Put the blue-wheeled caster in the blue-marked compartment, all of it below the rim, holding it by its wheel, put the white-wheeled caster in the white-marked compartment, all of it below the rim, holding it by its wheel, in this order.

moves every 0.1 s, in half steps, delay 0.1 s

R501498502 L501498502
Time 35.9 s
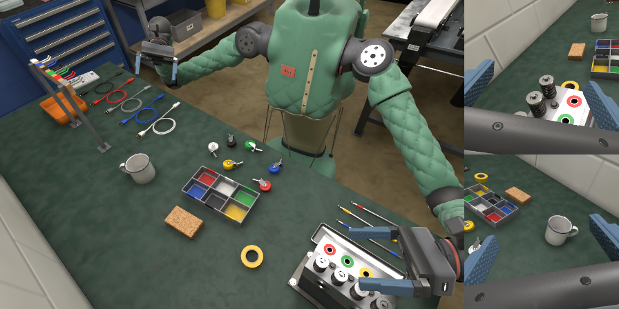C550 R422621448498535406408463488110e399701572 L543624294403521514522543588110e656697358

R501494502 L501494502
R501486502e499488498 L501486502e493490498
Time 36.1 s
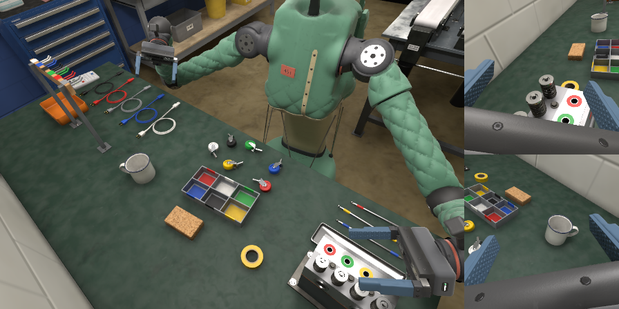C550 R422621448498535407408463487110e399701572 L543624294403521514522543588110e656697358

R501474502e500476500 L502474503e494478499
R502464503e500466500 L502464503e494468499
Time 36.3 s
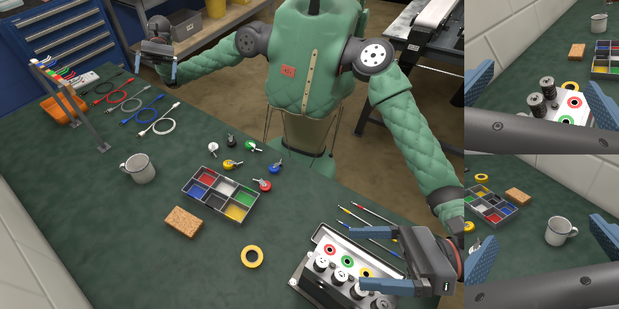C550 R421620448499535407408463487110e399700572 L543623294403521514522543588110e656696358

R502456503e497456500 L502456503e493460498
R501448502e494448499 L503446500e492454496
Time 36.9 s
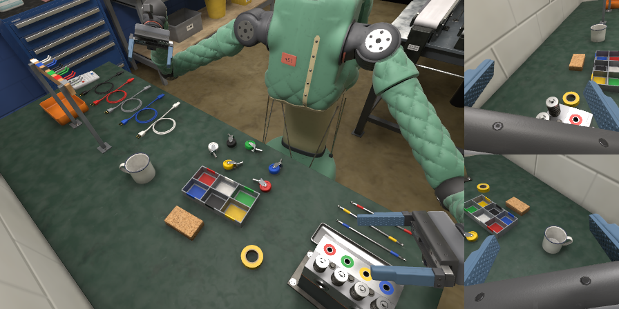C550 R421604448499536407408463487110e398683572 L544607294403521514522543588110e656681357

R502452503e499452498 L501452502e494456499
R502454503e500456500 L501456502e494458499
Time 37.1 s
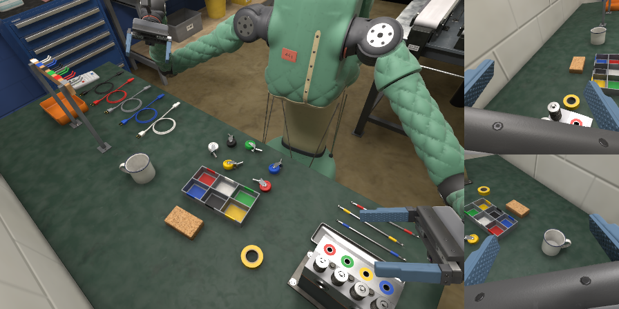C550 R421600448498535407408463487110e398681572 L543603294403521514522543588110e656678357

R502456503e500456500 L502456503e494458499
R501452502e497452500 L504454502e493458498
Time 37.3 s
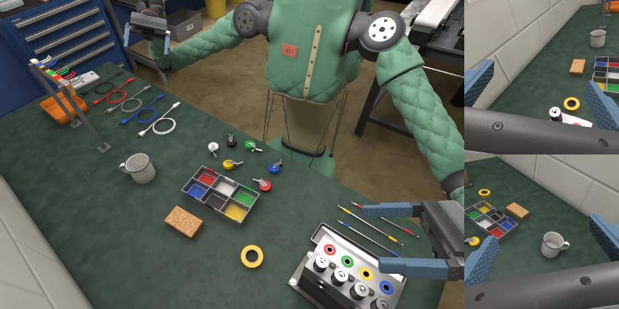C550 R422596448498535407408463487110e398677572 L543599294403521514522543588110e656674357

R501454502e499456498 L503454500e493458498
R501456502e499456498 L501454502e492458499
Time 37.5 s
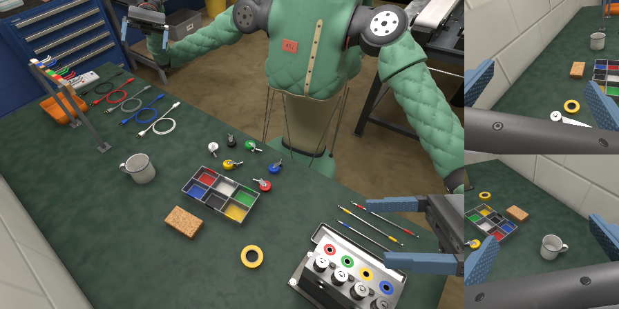C550 R421591448498535407408463488110e398672572 L544594294403521514522543588110e656669357

R501456502e500456500 L501454502e493458498
R502454503e498454501 L502454503e493458498
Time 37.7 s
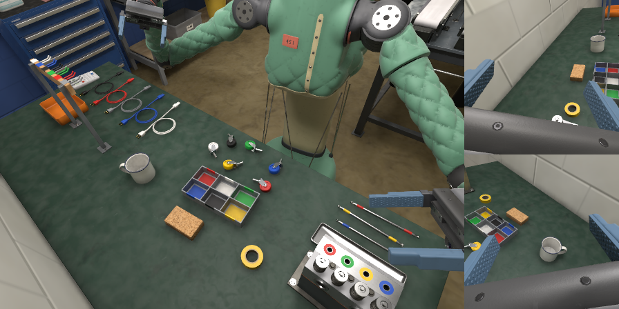C550 R421587448498536407408463487110e398668572 L543590294403521514522543588110e656665357

R502454503e497454500 L502454503e493458498
R504454502e499454498 L501456502e492460499
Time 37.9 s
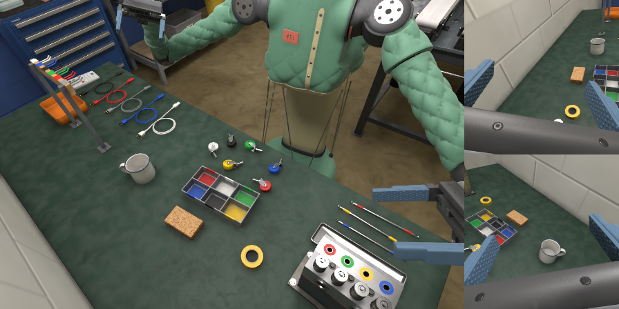C550 R421581448498535407408463488110e398661572 L544584294403521514522543588110e656658357

R503456500e499456498 L503456500e492458499
R501454502e499454498 L503454500e493456498
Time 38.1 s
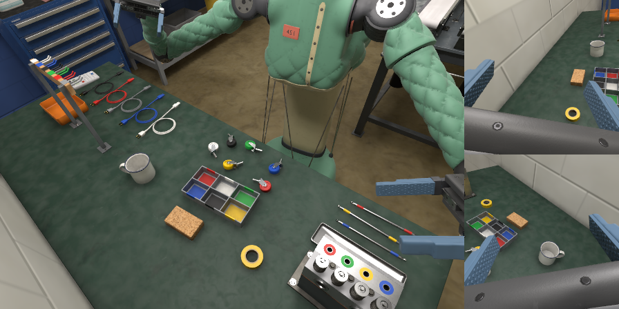C550 R422577448498535407408463487110e398656572 L543580294403521514522543588110e656654357

R501456502e500456500 L502454503e493458498
R502460503e503462500 L502460503e493462500
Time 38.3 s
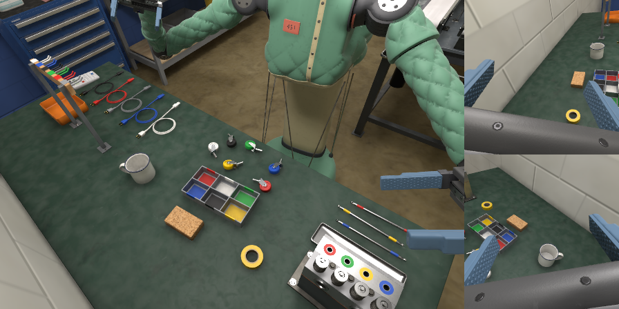C550 R421574448498535407408463487110e398654572 L544576294403521514522543588110e656651357

R502470503e507472500 L501470502e494470502
R502482503e504484499 L501484502e493482500
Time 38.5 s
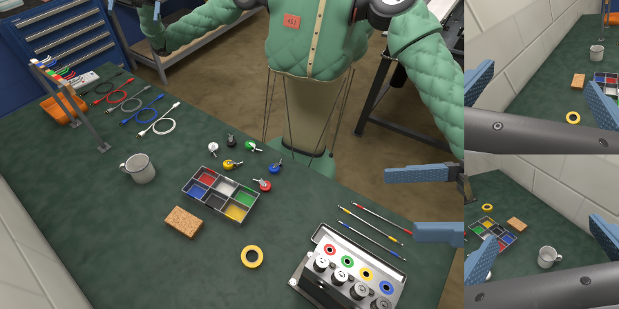C550 R422570448498535407408463488110e399650572 L544573294403521514522543588110e656647357

hold
hold
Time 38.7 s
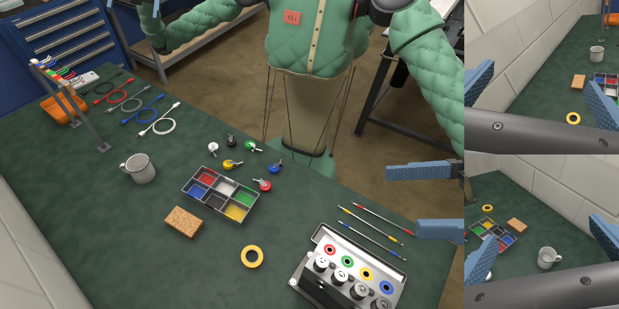C550 R422569448498535407408463488110e400649572 L544572294403521514522543588110e656645358

R501496502
hold
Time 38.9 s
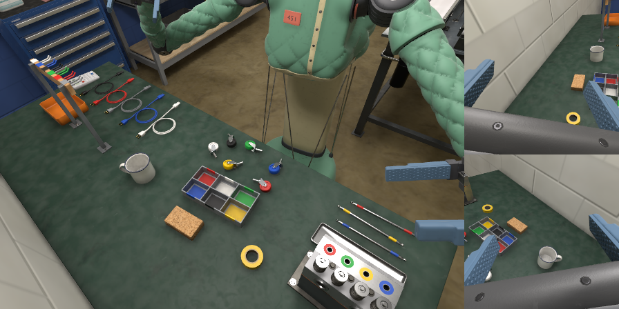C550 R421569448498536407408463488110e399649572 L543572294403521514522543588110e656645358

hold
L489506519503494498460
L474520535506486495460
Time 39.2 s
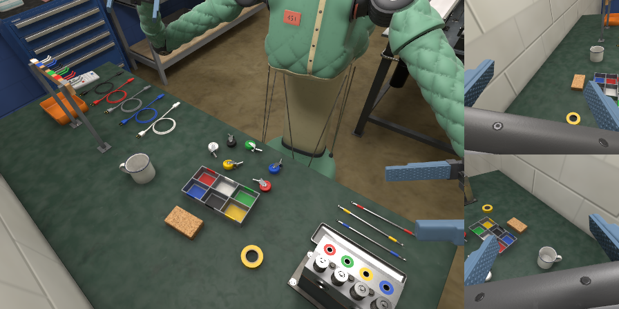C550 R421569448498535407408463488110e399649572 L543572294403521514522543588110e657645358

L461536555508478491460
L456544567511474489460
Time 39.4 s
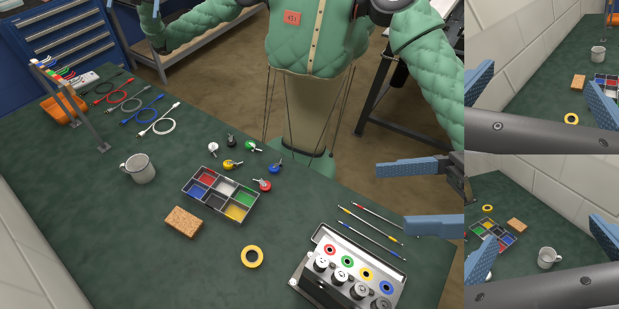C550 R422569448498535407408463487110e399649572 L541574297403522510519540590104e658646359

L456550574513472487472
L457554576513470487500e527514519
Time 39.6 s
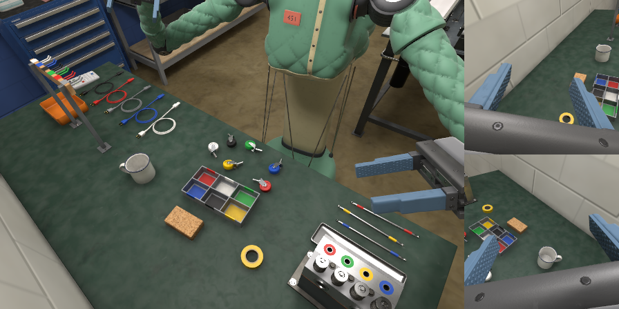C550 R422569448498535407408463488110e399649572 L534580306404527500510535593055e665648363

L463556576513470487500e518514517
L468558577513472487500e511516514
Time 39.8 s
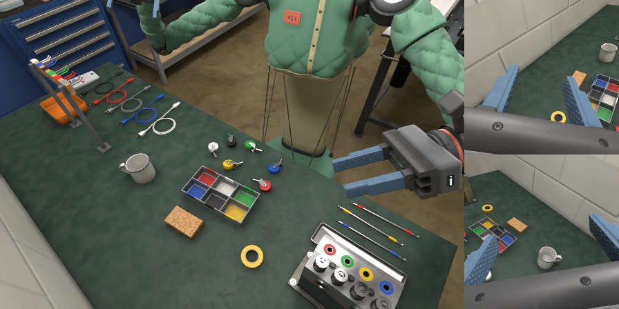C550 R422569448498535406408463488110e399649572 L531585312405531493503531595054e667648364

L473558576513472487500e501516512
L474560578513472487500
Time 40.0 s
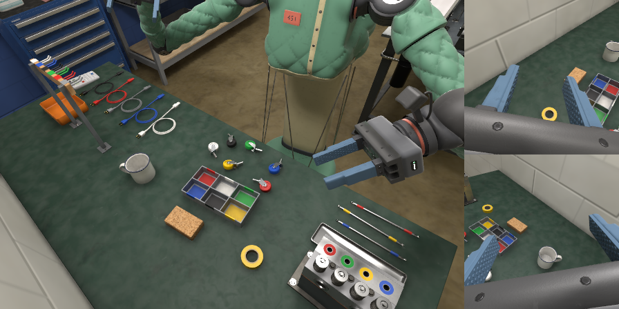C550 R421569448498535407408463487110e399648572 L527591320408536484494527596054e668650366

L476562581513470487500
L480564583512470486500
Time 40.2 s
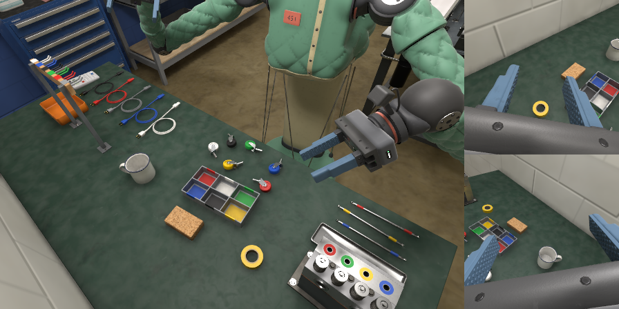C550 R421569448498535407408463487110e399648572 L523599330413542475483522596054e668653368

L484566581515470486500
L485566579515472486500
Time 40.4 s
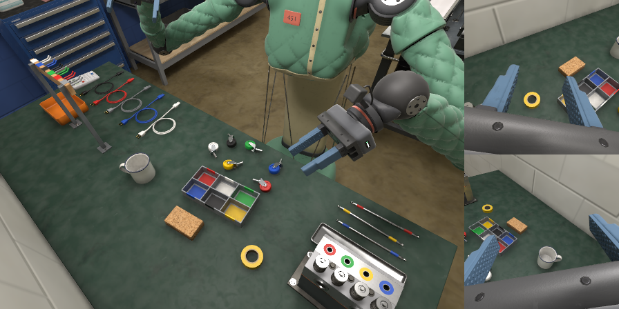C550 R421569448498535407408463488110e399648572 L522605336417546469476519595054e667655368

L488570577513472487500
L493572576513470487500
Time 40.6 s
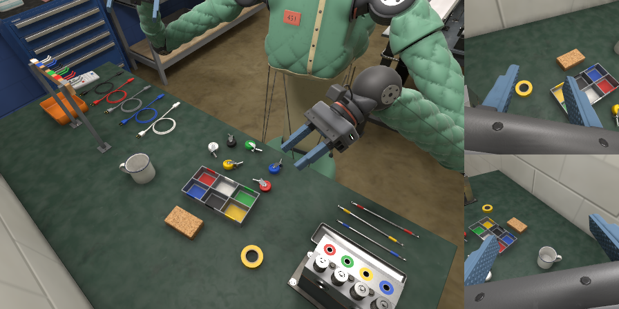C550 R421569448498535407408463488110e399648572 L520612344422551463466516593054e663659369

L496574574515470486500
L497578575513470485500
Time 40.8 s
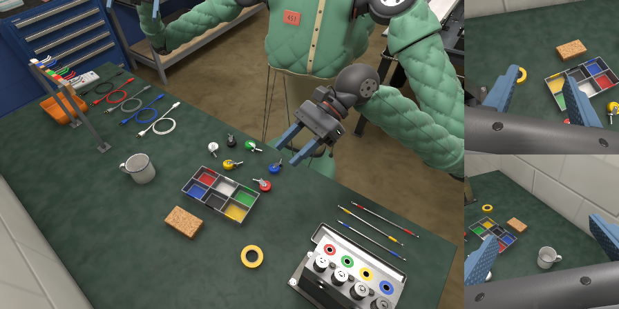C550 R421569448499535407408463488110e399648572 L519619352429556458457513589054e658663371

L499580574512472486500
L502582572513470487500
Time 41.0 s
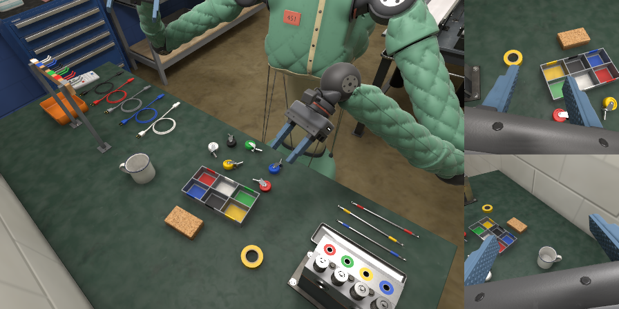C550 R421569448498535407408463488110e399648572 L518628360437562454449511585054e653668373

L504582570515470486500e464518505
L504582568515470486500e478480474
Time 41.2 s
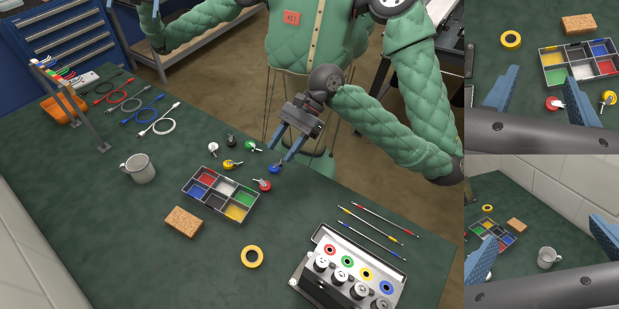C550 R421569448498535407408463488110e399648572 L518639369447568450438509578054e646674376

L509580564513472485500e482462461
L510586565515472486500e475464461
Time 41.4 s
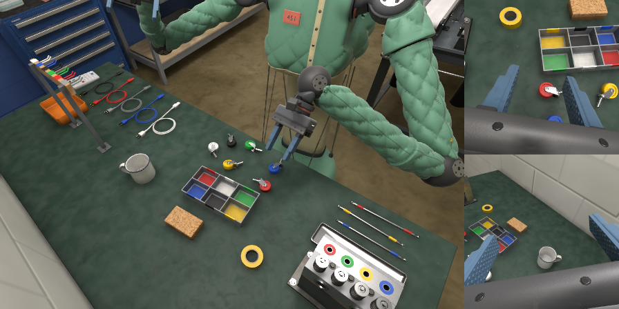C550 R421569448498535406408463488110e399648572 L518645374453572448432509573054e646672374

L510586565515472486500e469466463
L510586563513472487500e463472468
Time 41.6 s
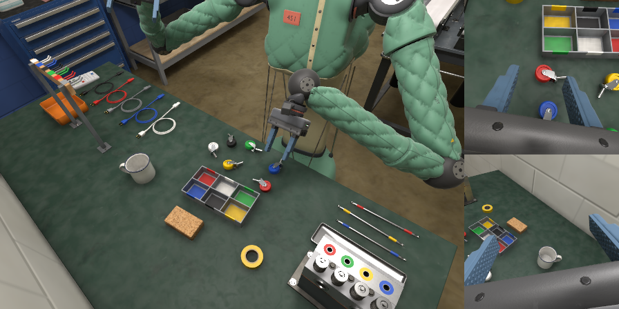C550 R421569448498535407408463488110e399648572 L518654381462576447426509566054e644669370

L511572554511476489500e464470470
L510554540511482491500e469472473
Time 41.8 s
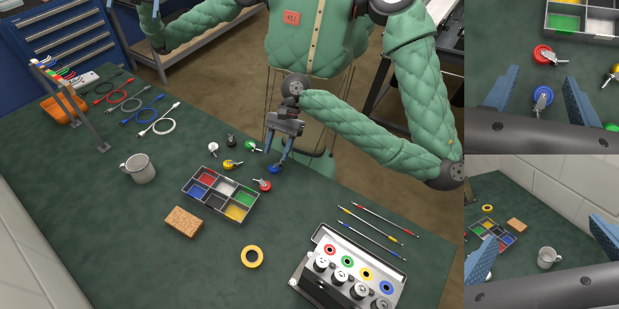C550 R421569448498535407408463488110e399648572 L519666389473581447418510557054e639664365

L507528522506490495500e481482482
L504508509503496498500e491494494
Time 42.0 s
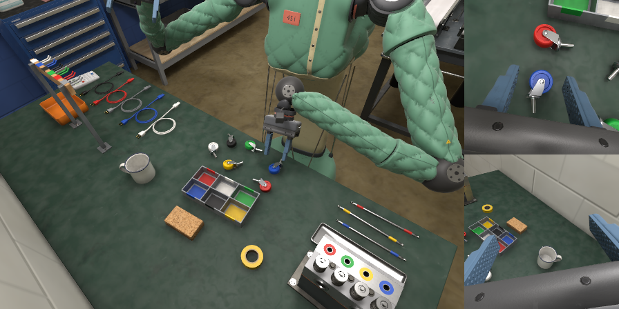C550 R421569448498535407408463488110e399648572 L520670392478582448416511553054e638663364

hold
hold
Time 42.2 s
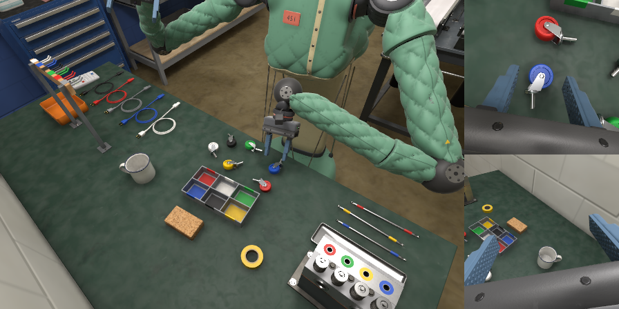C550 R421569448499535407408463487110e399648572 L520671393480583448415511551054e637662363

hold
hold
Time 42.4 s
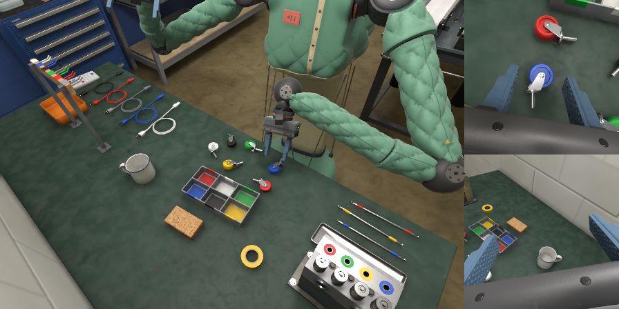C550 R421569448498535406408463488110e399648572 L520671393480583449415511552054e637662363

L503496500
hold
L503496500
L503496500
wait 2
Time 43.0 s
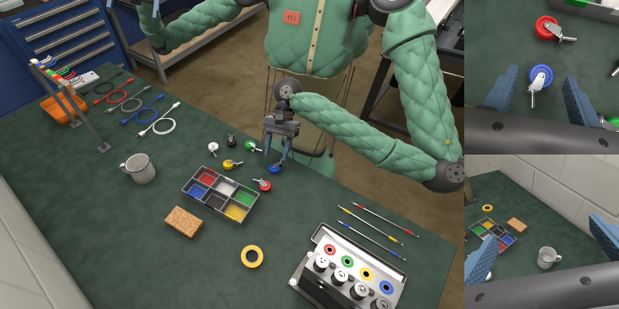C550 R421569448498535406408463488110e399648572 L520671393480583449415511552054e637662363

L500514497e503484488
L498532494e506468478
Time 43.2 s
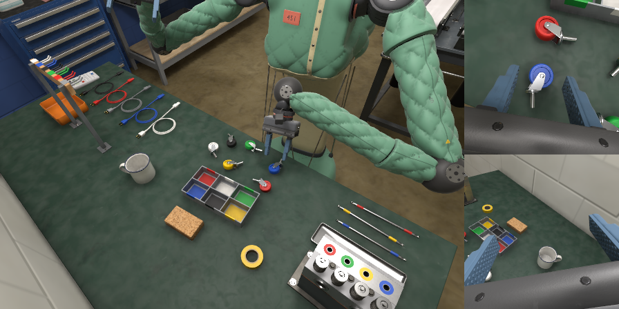C550 R421569448498535406408463488110e399648572 L520672393479583449415511552054e637661362

L497548490e508454471
L496556488e506450468
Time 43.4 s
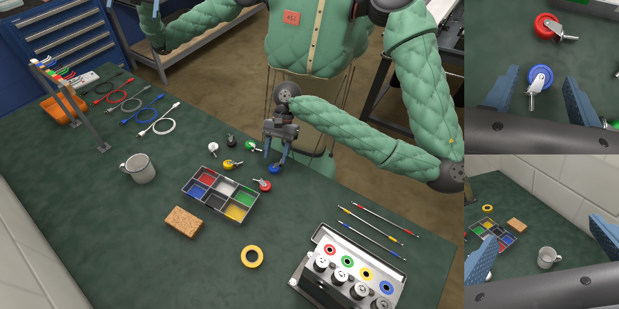C550 R421569448498535407408463488110e399648572 L520677392480583448415511551054e638656360

L497546490e503460475
L500532493e501476484
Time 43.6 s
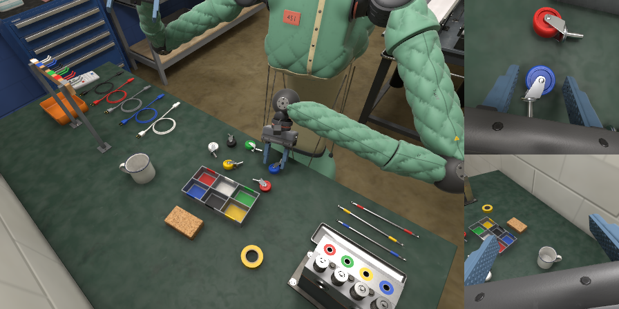C550 R421569448498535407408463488110e399648572 L519683390480583448415511551054e638652357

L502514499e500488493
L503504500
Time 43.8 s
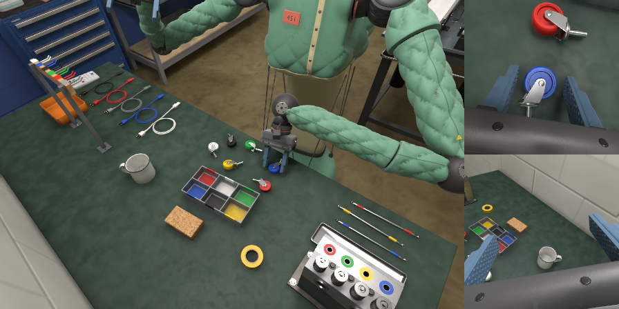C550 R421569448499535407408463488110e399648572 L519685390480583448415511551054e638650356

hold
hold
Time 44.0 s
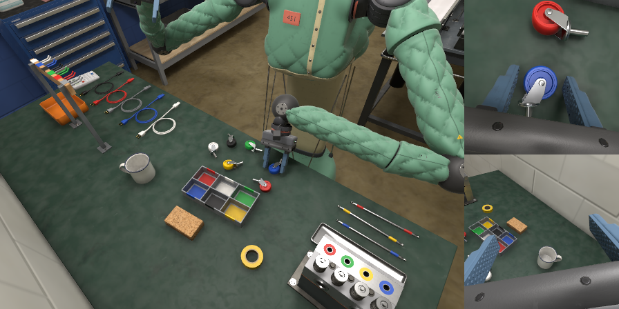C550 R421569448498535406408463488110e399648572 L519685390480583449415511552054e638650356

L503498500500500500460
L503498500500500500460
L503498500500500500460
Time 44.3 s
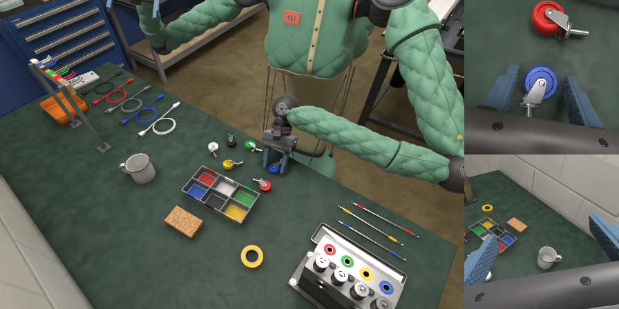C550 R421569448498535407408463488110e399648572 L519685390480583449415511552048e639650356

L501498502500500500460
L501498502500500500490
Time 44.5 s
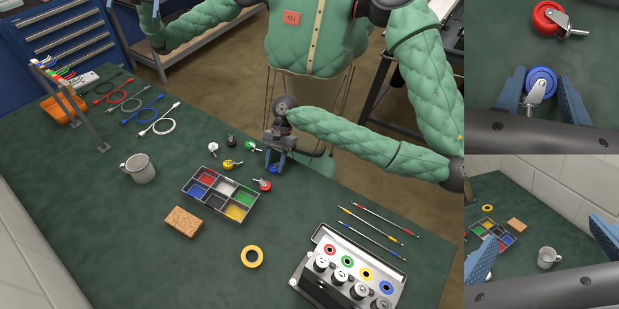C550 R421569448498535407408463488110e399648572 L519685390480583449415511552039e639650356

L501498502500500500490
L503498500500500500490
hold
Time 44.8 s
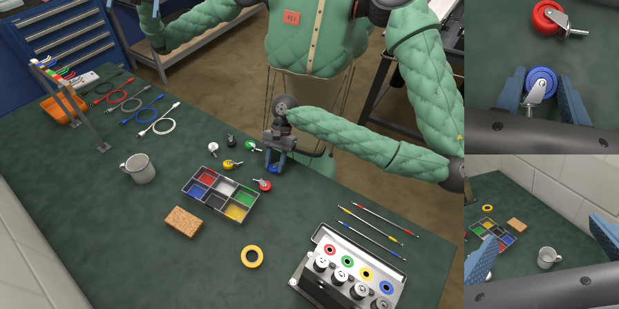C550 R421569448498535406408463488110e399648572 L519685390480583449415511552039e638650356

hold
hold
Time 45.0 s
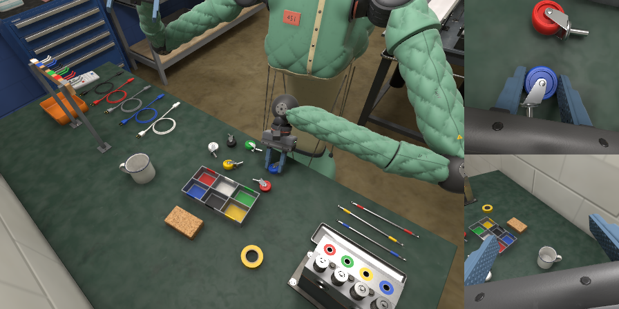C550 R421569448498535406408463488110e399648572 L519685390480583449415511552039e638650356

hold
L503494500499502518500
L503492500499506531500
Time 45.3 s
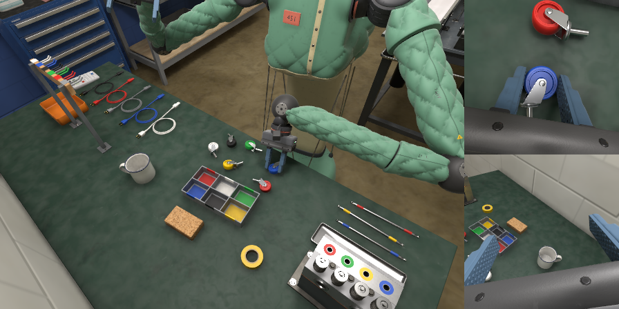C550 R421569448498535407408463488110e399648572 L519685390479583449415511552039e641650356

R506496501 L504492502498506527500e549490505
L503492500500502513500e518482494
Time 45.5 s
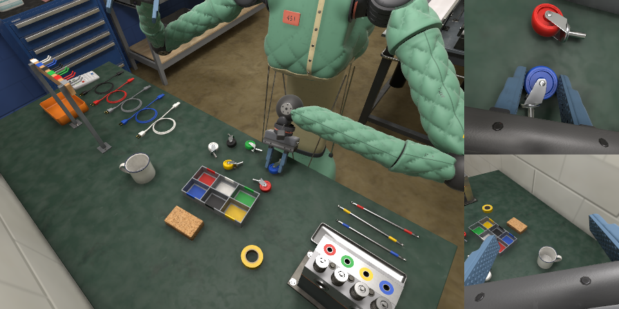C550 R421569448499535406408463487110e399648572 L519684390470580449415502553039e645650357

L501494502500500507500e504478489
R500498500 L501494502500502507500e504476489
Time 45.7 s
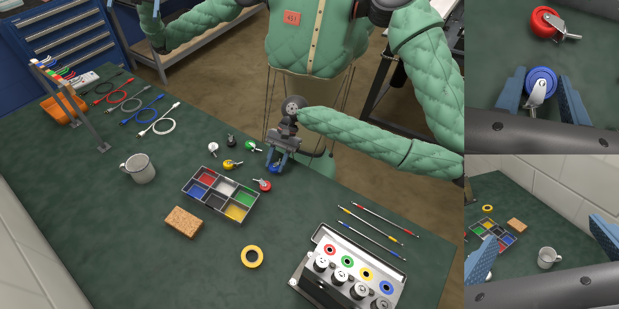C550 R422569448498535406408463488110e399648572 L519683390465578449416498554039e647647356

L500492503500502507500e498464481
L500490503500502507500e491450472
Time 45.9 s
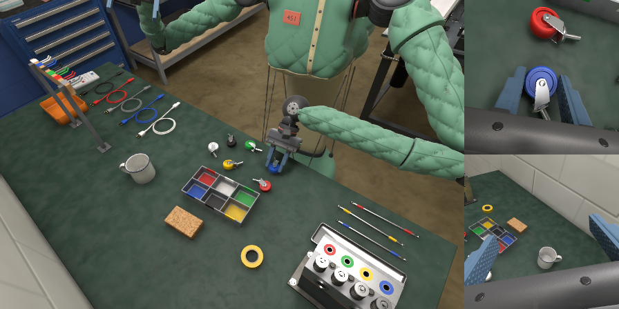C550 R421569448499535407408463487110e399648572 L519683390463578449416496554039e648646356

L501490502499502506500e484438467
L504492499499500506500e486436468
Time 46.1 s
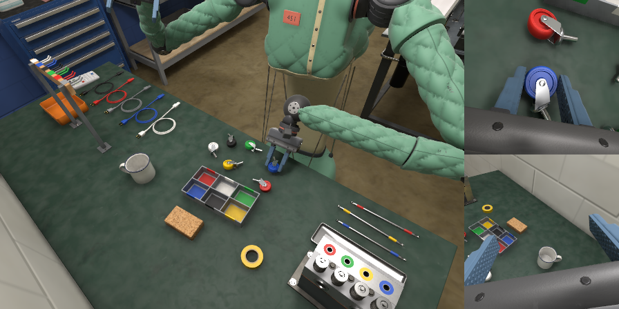C550 R421569448498535406408463488110e399648572 L518682390461577449416494555039e647641353

L501492502500500507500e478424464
L495490506500502507500e462406456
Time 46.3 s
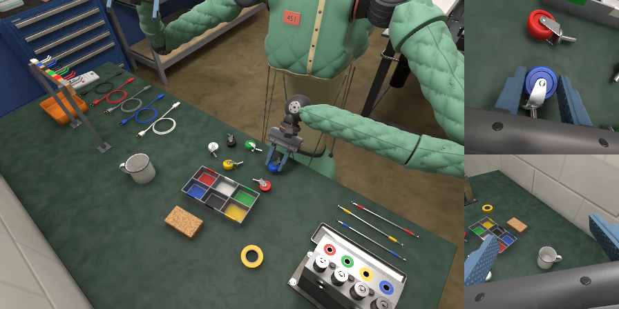C550 R421569448498535407408463488110e399648572 L519682390459576449417492555039e646635350

L495490506500502507500e446386453
L501492502501502504500e444374457
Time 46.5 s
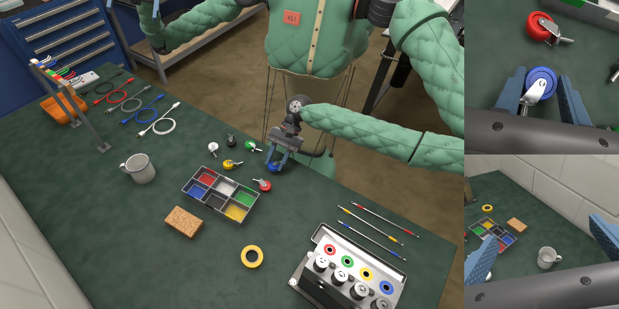C550 R421569448498535407408463488110e399648572 L518681391457574449417490555039e642625345

L511490494501500502500e450372465
L512470493500496500500e464406480
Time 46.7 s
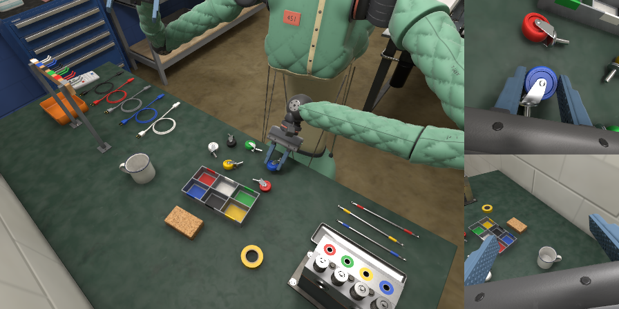C550 R421569448498535407408463488110e399648572 L518681391455573449418488556039e637613341

L506448498500490500500e471444489
L492428496499480498500e447450490
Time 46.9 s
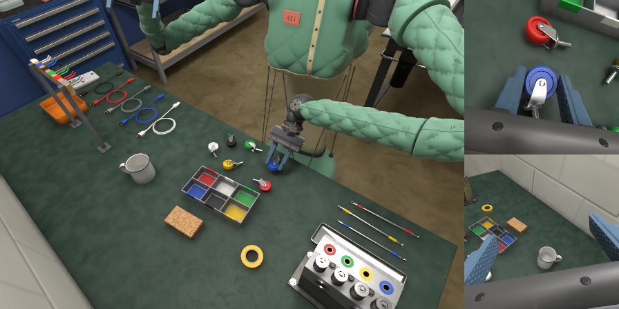C550 R421569448499535407408463488110e399648572 L519677390455573448417488554039e632600338

L473420491497472500500e423450488
L444434483494468499500e400470491
